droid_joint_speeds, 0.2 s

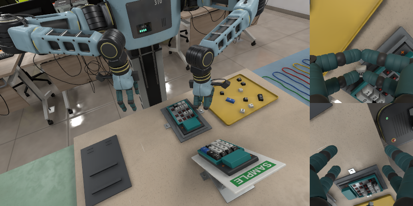R joints 117 63 -117 130 -82 81 88, 369 -216 134, 0 0 -100, -90 43 0, 70, tips 19 -43 131, 19 43 131, -19 43 131, -19 -43 131. L joints 92 21 -106 96 -99 79 29, 466 57 48, 12 12 -99, 66 -75 -1, 0, tips 19 7 108, 19 -7 108, -19 -10 109, -19 10 109. Torso joints 699. Base. Camera 817 -248 543, -67 18 -72, 39 91 -13

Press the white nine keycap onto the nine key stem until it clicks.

[0.00, 0.00, 0.00, 0.00, 0.00, 0.00, 0.00, 0.37, 0.000, 0.000, 0.000, 0.000, 0.000, 0.000, 0.000, 0.000, 0.000, 0.000, 0.000, 0.000, -0.11, -0.48, 0.12, -0.48, 0.16, 0.25, 1.18, 1.00, 0.000, 0.000, 0.000, 0.000, 0.000, 0.000, 0.000, 0.000, 0.000, 0.000, 0.000, 0.000, 0.000, 0.000, 0.000, 0.00]
